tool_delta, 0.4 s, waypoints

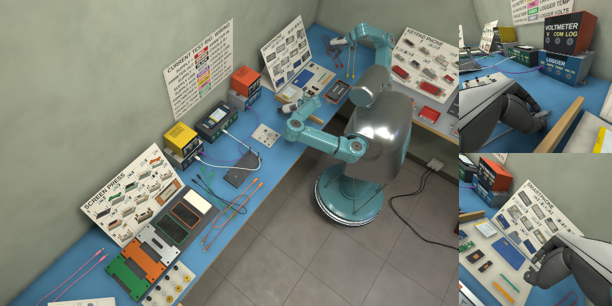R 591 1253 1456, -2 100 -3, -83 0 56, 11, tips 15 28 124, 15 65 125, 6 44 75. L 303 1460 1234, -29 76 58, 89 0 45, 7, tips 16 -31 124, 16 -62 125, 6 -44 74. Base. Camera 1474, -1 85 53, 100 1 0

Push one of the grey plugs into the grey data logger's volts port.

R500500500500500500501t500499500i500501499m500500499 L500500501499500501496t499496500i501505500m500500499 B500500500
